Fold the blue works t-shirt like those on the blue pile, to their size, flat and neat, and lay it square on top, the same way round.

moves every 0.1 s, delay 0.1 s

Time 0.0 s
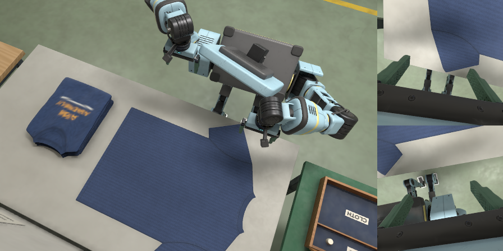C566 R494720414500600500407501537110e472699480 L568743347500600500406500535110e638720352

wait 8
R499500500499500500500
R496500501498501500500
R493499501497501500500
R491499502495501500500e498504511
R489499502493502500500e499505515
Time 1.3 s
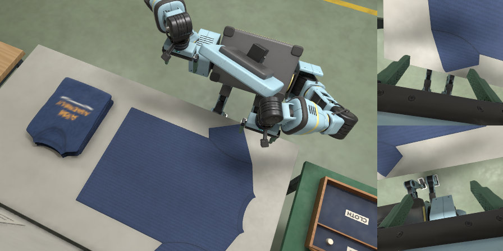C566 R493720415500600497407501537110e471700481 L568743347500600500406500535110e638720352

R487499503492502500500e497507517
R484499503491502500500e495509518
R482499503490502501500e494511520
R480499503489502501500e494514521
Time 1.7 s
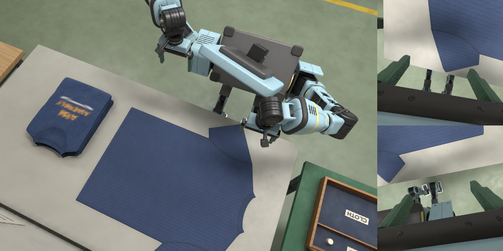C566 R487720416500599485408506539110e470703488 L568743347500600500406500535110e638720352

R478499504488502501500e493516522
R476500504487501501500e492519523
R476500504486501501500e491521523
R475501503486501501500e490524522
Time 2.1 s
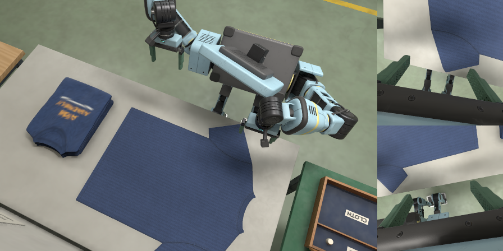C566 R478720417498595468409512540110e467710498 L568743347500600500406500535110e638720352

R475501502485500501500e490526520
R475501500485499502500e489528519
R476502499484499503500e488530516
R478502497484498503500e487532514
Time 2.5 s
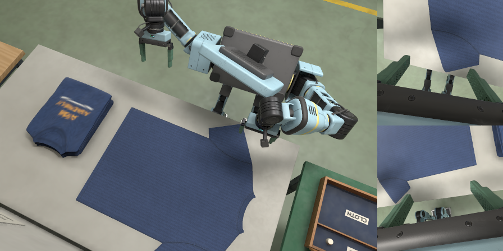C566 R467720418496586448409518537110e462721507 L568743347500600500406500535110e638720352

R479502495484497503500e487533510
R478504493485497502500e485535505
R475510491488499498500e480539497
R473515487491500494500e477541489
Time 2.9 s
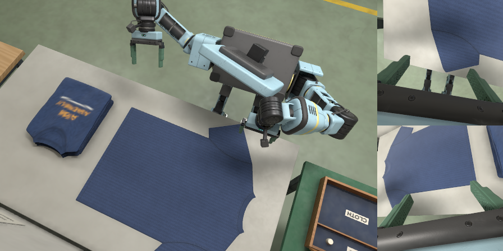C566 R458722416496571430407522529110e456735511 L568743347500600500406500535110e638720352

R475519482493499492500
R481520476494498493500e479536477
R488519470495497495500e480531470
R496517465497496496500e481526464
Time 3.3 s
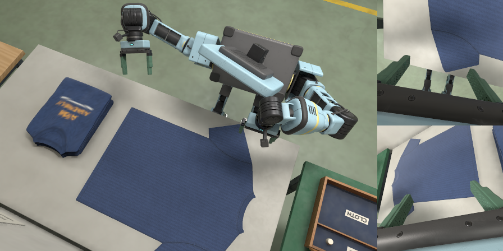C566 R447729409504562422409535523110e447752504 L568743347500600500406500535110e638720352

R502515461498495498500e483521460
R509512458498494499500e486515458 Le499499500
R514512456501494499500e489509455 Le500500500
R516516455506495499500e490503451
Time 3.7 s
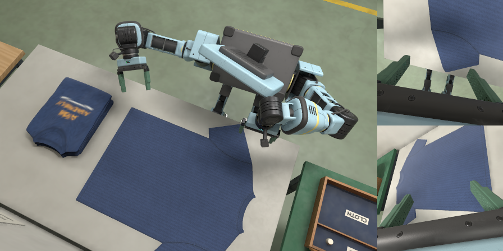C566 R448736393512559420409539515110e439761488 L568743347500600500406500535110e638719352

R517522456511496498500e494499451
R517525461514498497500e498497453
R519524464515499499500e501494454
R521521467514500502500e504490457
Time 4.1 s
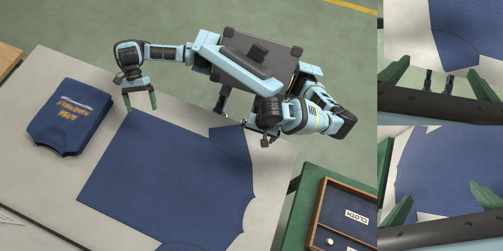C566 R455744374519569430409540515110e436761466 L568743347500600500406500535110e638720352

R521518471514501504500e507486458
R520515474513501506500e509484461
R518513478512502507500e510484466
R517510481510502508500e511484469
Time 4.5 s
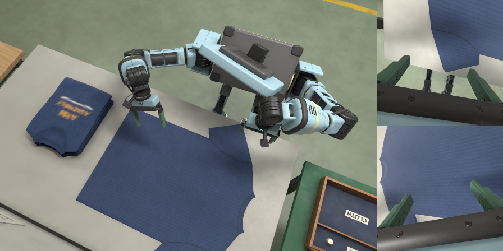C566 R463752361514583446408531523110e439756448 L568743347500600500406500535110e638719352

R515508484509502508500e511485472
R513506486508503508500e513484476
R511504488507503508500e512484480
R509503491506503508500e511487483
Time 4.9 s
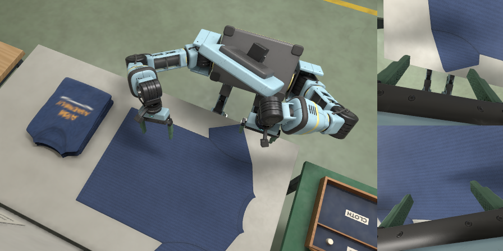C566 R470756354502591459406516530110e444749436 L568743347500600500406500535110e638719352

R507501493505502507500e510487487
R505501495504502505500
R504500496502502504500
R503500497501501504500
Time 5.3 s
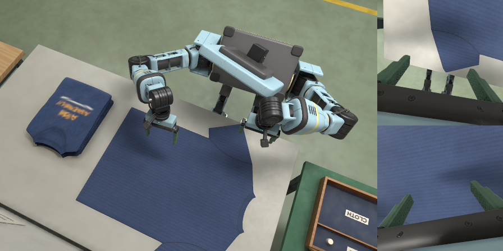C566 R473757350492594466406504534110e448744429 L568743347500600500406500535110e638720352

R502500499501501502500
hold
hold
L511506489496500501487
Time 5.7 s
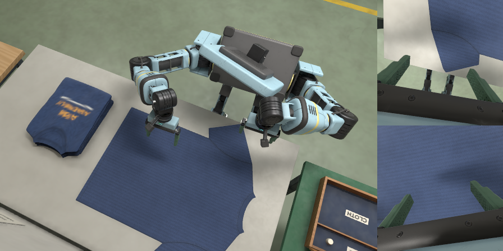C566 R474757350488594468407500536110e450743428 L568743347500600500406500535110e638720352

L521511478493500503474
R501500499 L527513473492500504500
L526513474491500503476
L525513474491501503500
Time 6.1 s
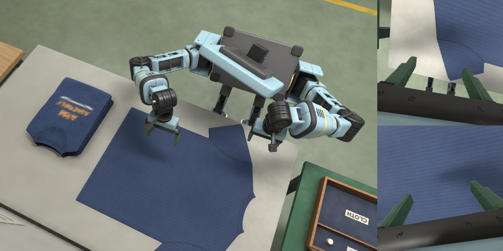C566 R474757350488594468407500536110e450743428 L575747340496600492406499535084e647723350

L525512474491501503487e533511502
L526512473491500503500
L526512474491500503486
L526513474491500503500
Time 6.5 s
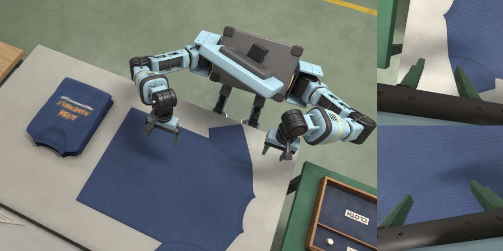C566 R474757349488594468407501536110e450743428 L586752329492597479407500536057e660729350

L524512475492500503500
L515507485495500502500
hold
L500499500
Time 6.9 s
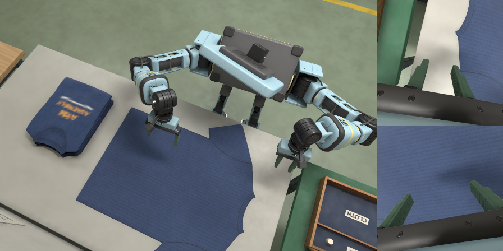C566 R474757349488594468407500536110e450743428 L595757319488594469407500536044e671735351

hold
L500500500
R500501500 L500501500
Re500496502 Le501496501
hold
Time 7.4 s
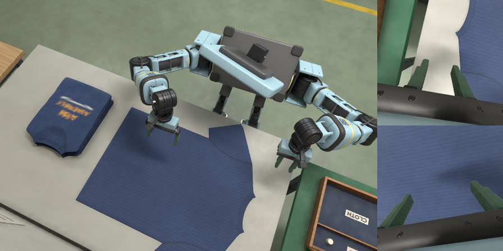C566 R474757349488594468407500536110e450743428 L595757319488594468407500536044e671735351

R500500500e500494503 L500500500e502494502
Re499494503 Le502494502
Re499492504 Le503491502
Re499492504 L500501500e503491501
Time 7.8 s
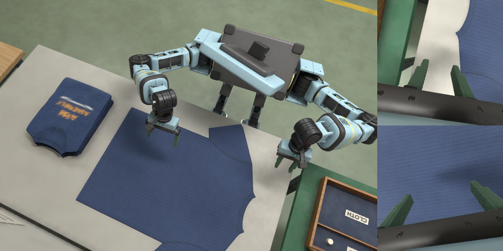C566 R474757349488594468407500536110e449740429 L595757319488594468407500536044e672733352

R500501500e499491504 Le503490502
Re499490504 L500502500e503490502
Re499489504 Le503489502
Re499488505 Le503487502
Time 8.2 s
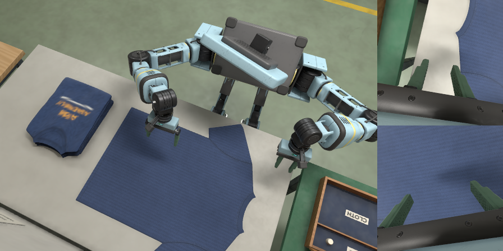C566 R473757349488594468407500536110e449737431 L595757319488594468407500536044e673729353

Re499488505 Le503487503
Re500489504 Le503489502
Re500489504 Le503488502
Re500487504 Le503486502
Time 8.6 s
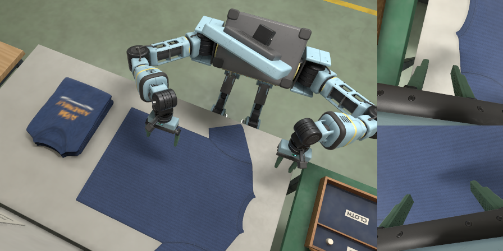C566 R473757349488594468407500536110e449732433 L595757319488594468407500536044e675723354

Re500487504 Le502487502
Re500489503 Le502489501
R501500500e500489503 Le502489501
Re500487503 Le502486501
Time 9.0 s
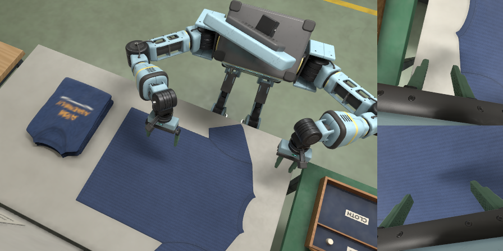C566 R473757349488594468407500536110e448726435 L595757319488594468407500536044e676718354

Re500487503 Le502485502
Re500488503 Le501487501
Re500487503 Le501487501
Re500486503 Le501486501
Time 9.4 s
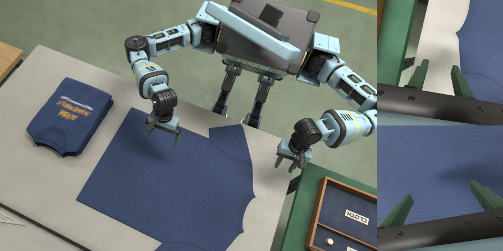C566 R474757349488594468407500536110e448721436 L595757319488594468407500536044e676712355

R500499500e501487503 L500499501e501486502
Re501489502 Le500489501
Le500490501
Re501492501 Le500492501
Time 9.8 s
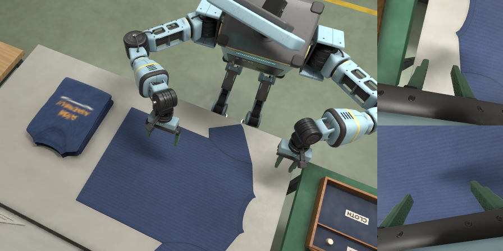C566 R474757350488594468407500536110e449716437 L595757319488594468407500536044e676706355

L500500500
R500497500e501493501 Le500495501
Re500496501 L500499500
hold
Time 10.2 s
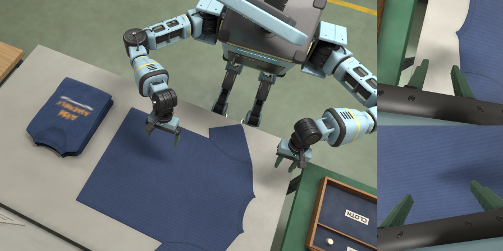C566 R474757350488594468407500536110e449713437 L595757319488594468407500536044e676704356

hold
hold
hold
hold
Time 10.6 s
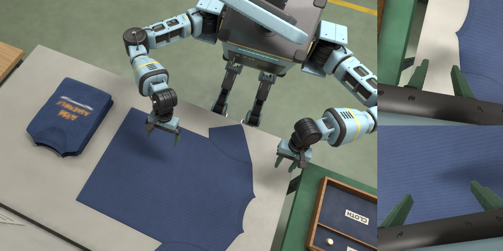C566 R474757350488594468407500536110e449713438 L595757319488594468407500536044e676704356

B500499500
B498495499
B496490498
B494484497
B492479496
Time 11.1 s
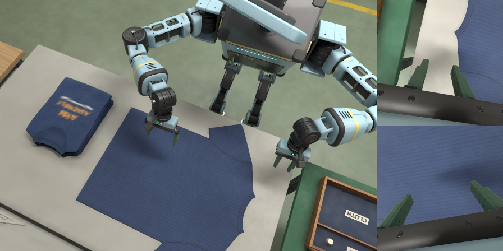C566 R472757351488594468407500536110e447713439 L594757320488594468407500536044e674704357

B490475495
B488471495
B487468494
B486465494
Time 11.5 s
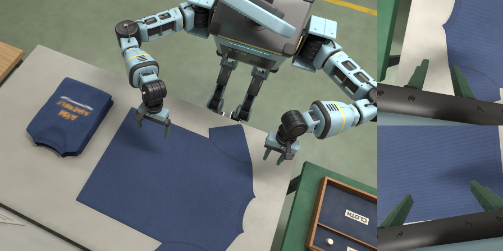C566 R462757360487594468407500537110e439713449 L583757328487594468407500537044e665704363

B486464493
B486463493
B486464493
B486465494
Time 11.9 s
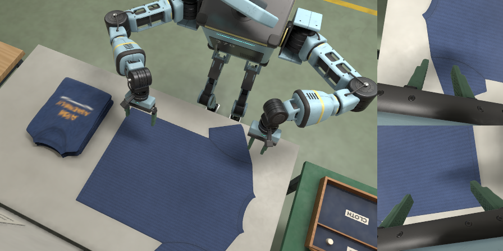C566 R447757374487594468408500539110e426713463 L568757339487594469408500539044e650704373

B487467494
B488470495
B490474495
B492478496
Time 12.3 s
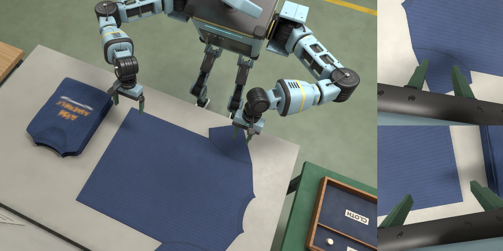C566 R436757386486594468409500541110e415713476 L556757349486594469409500541044e637704382

B494484497
B495489498
B497494499
hold
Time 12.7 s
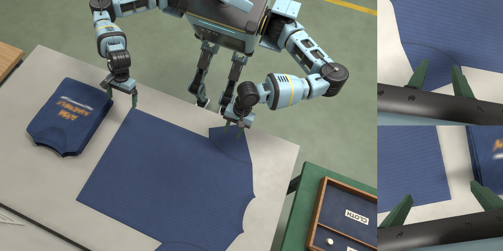C566 R428757394486594469409500542110e409713484 L547757356486594469409500542044e631704387

hold
R500501499500499500494 L501501500500499500500
R501504501501493501500 L503504503502493501500
R501507503503487501494 L504507506503487501500
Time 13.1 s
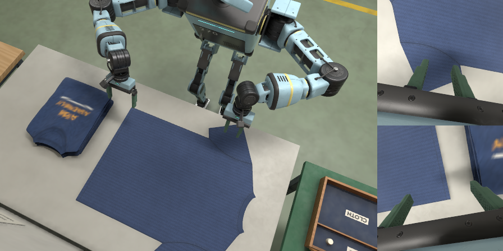C566 R428757394486594469409500541105e409713484 L547757356486594469409500541044e630704388

R501508503504485501500 L505508507504485501500
R501508502504484502494 L506508506504484501500
R502509502503484502500 L506509506504484502500
R502509503503484502495 L506509507503484501497
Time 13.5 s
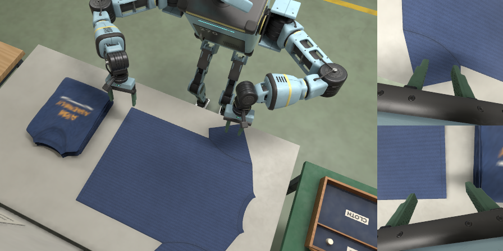C566 R428760395490595471402497521093e408714484 L549760359491595471402497521044e630705387

R501509504504484501500 L506509508503484501497
R501509503504484501494 L506508508504484502500
R502509502504484502500 L506509507504484502500
R502508503504484502494e501499498 L506509506504484501500
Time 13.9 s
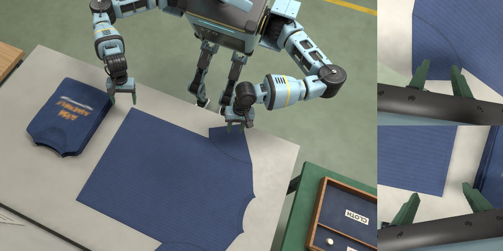C566 R429764397495597475400494497082e408716484 L552764362495597475400494497041e631707387

R501508503504485502500 L506509507504484501500
R501508503503485501495 L505508507504484501500
R502510503503484501500 L506508507504484501500e501501500
R501509503503484502494 L506508507504484502500e501500501
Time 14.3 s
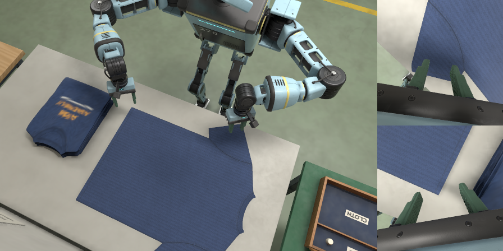C566 R429768398499598479404493473071e409716484 L554768365499598480404493473041e631709387

R501508503504484502500 L506509508504484502500
R501507503504484502494 L505509507503485502497
R501510503504484501500 L505510507504485501500
R501509503503484501494 L505508508504484501500
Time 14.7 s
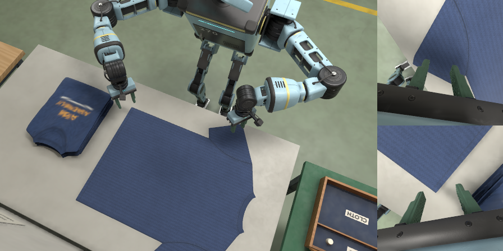C566 R430771399501599485413493451059e409718482 L557772368501599485413493451038e632710388

R501508503503484502500 L505508508504484501500
R501509504504484502495 L505508508504484501500
R501509503504484502500e503499494 L505509507504484502500
R501509503504484502494 L505509507504484502500
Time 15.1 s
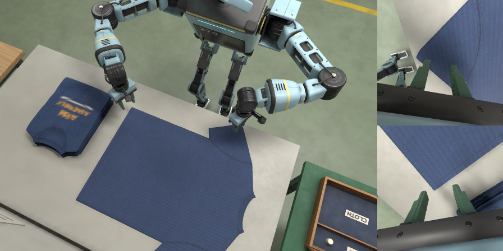C566 R430775401502600491428495431048e410719481 L559775371502600491428495431038e633712388

R500508503503484502500 L506508507504484501500
R500509503503485501494 L505508508503484501500
R500508503504485501500 L505509508503484501500
R501508503504485502500 L505508506504486502500
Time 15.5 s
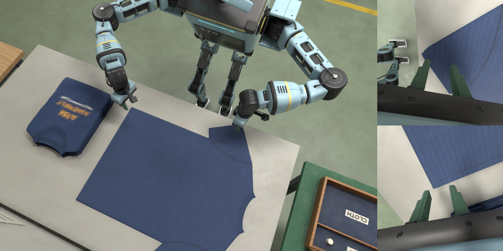C566 R430779402501600496446498416036e411720479 L561779374501600497446498416038e636714389

R501505501502490501500 L503505504503491501500
hold
hold
hold
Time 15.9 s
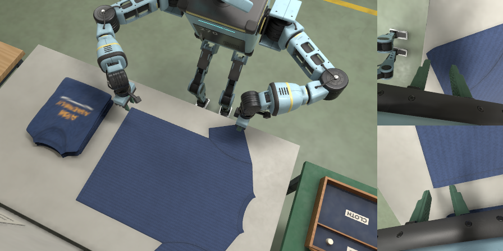C566 R431781403500600500459500409036e412721477 L563781376500600501459501409038e637715390

R499507500 L500507500
R499514499 L500514499
R499518498 L499518499e499505499
R499518497 L499518500e496503498
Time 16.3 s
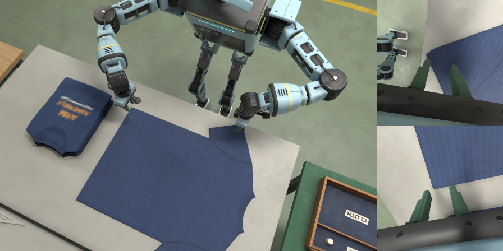C566 R430784403500600500459500409036e412722477 L563784376500600501459501409038e637717389

R499518498 L499517500
R499517499e502505497 L500516500
R499509499 L500510500
hold
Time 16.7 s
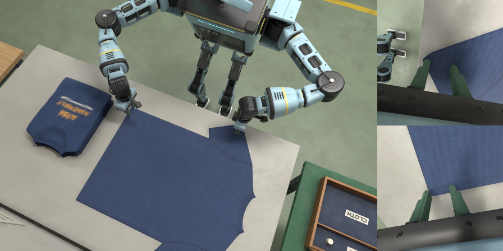C566 R430792402500600500459501409036e413725476 L562791376500600501458501409038e635718389

hold
R500500500
L500500500
R500502500 L500501500
R500503500 L500503500
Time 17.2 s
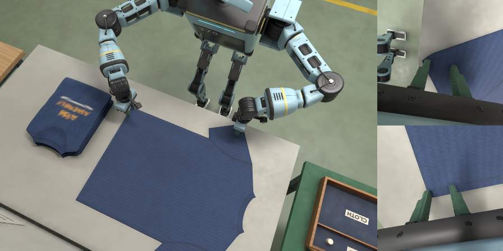C566 R430792402500600500459500409036e413725476 L562792376500600500458501409038e635719389

R500503500 L500504500
R500503500 L500503500
R500504500 L500503500
R500504500 L500503500500500500497
